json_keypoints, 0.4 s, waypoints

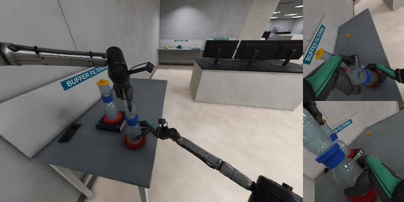R 519 148 73, -28 90 -34, 96 29 0, 78, tips 15 1 124, 21 93 125, 4 94 125, -12 94 121, -27 89 109. L 518 151 263, -12 -4 -99, -94 -32 13, 67, tips 15 -5 124, 24 -87 125, 6 -88 125, -10 -40 66, -21 -40 59. Base. Camera 149 10 533, 83 9 -55, 10 -99 -1
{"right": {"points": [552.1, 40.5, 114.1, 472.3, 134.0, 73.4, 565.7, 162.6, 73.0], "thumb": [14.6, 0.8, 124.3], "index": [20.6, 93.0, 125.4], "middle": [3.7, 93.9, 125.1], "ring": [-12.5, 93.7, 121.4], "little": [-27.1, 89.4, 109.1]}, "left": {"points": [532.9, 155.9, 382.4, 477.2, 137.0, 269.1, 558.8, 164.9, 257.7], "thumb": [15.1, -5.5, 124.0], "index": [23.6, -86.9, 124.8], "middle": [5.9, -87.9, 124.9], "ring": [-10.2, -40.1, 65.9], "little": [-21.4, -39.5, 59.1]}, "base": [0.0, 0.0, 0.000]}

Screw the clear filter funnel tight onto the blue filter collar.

{"right": {"points": [550.6, 40.0, 113.6, 479.4, 136.8, 72.8, 558.8, 159.9, 72.7], "thumb": [14.1, 30.9, 122.3], "index": [20.2, 76.2, 126.2], "middle": [3.9, 85.1, 125.3], "ring": [-12.2, 89.7, 122.5], "little": [-27.1, 91.7, 108.1]}, "left": {"points": [523.8, 164.4, 382.8, 503.1, 109.5, 269.3, 533.4, 190.7, 258.2], "thumb": [15.0, -5.8, 124.0], "index": [23.6, -87.1, 124.8], "middle": [5.9, -88.1, 124.9], "ring": [-10.3, -40.0, 65.9], "little": [-21.0, -39.6, 59.1]}, "base": [-0.1, 0.6, -0.001]}
